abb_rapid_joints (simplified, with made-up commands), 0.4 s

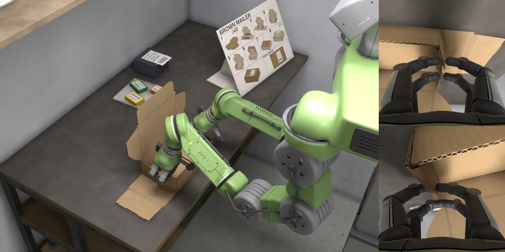R joints -14 -21 50 83 21 -95 -34, 559 -116 63, 56 0 -83, 21 97 14, 6, tips 19 -25 133, 18 -3 130, -18 7 130, -18 -2 130. L joints -13 -11 55 70 39 -123 -36, 540 108 63, 27 -1 -96, 1 100 0, 6, tips 19 13 131, 18 -9 131, -18 -10 133, -18 11 133. Torso joints 689. Base. Camera -61 969 1202, 38 -65 -66, -86 -50 0
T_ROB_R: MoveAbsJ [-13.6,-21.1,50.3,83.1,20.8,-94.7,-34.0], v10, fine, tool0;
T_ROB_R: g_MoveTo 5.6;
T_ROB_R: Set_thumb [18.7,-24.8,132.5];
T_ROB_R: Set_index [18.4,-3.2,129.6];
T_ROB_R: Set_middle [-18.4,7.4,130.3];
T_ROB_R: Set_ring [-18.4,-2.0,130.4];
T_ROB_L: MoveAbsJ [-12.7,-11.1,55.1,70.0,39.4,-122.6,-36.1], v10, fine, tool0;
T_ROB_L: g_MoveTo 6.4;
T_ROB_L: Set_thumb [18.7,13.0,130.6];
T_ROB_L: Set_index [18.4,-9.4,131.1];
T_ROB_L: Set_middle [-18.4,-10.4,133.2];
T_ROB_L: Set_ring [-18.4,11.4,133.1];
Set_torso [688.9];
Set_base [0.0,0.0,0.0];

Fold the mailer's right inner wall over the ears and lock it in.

T_ROB_R: MoveAbsJ [-13.5,-21.3,47.2,84.6,17.1,-85.8,-38.0], v40, fine, tool0;
T_ROB_R: g_MoveTo 0.0;
T_ROB_R: Set_thumb [18.4,-7.2,121.1];
T_ROB_R: Set_index [18.4,-19.7,114.6];
T_ROB_R: Set_middle [-18.4,-20.3,113.4];
T_ROB_R: Set_ring [-18.4,20.6,112.4];
T_ROB_L: MoveAbsJ [-1.7,-4.2,62.1,56.3,58.3,-136.1,-34.3], v150, fine, tool0;
T_ROB_L: g_MoveTo 46.7;
T_ROB_L: Set_thumb [18.7,32.3,131.7];
T_ROB_L: Set_index [18.4,-30.2,130.8];
T_ROB_L: Set_middle [-18.4,-31.0,130.7];
T_ROB_L: Set_ring [-18.4,30.9,130.6];
Set_base [-0.1,-0.1,0.0];
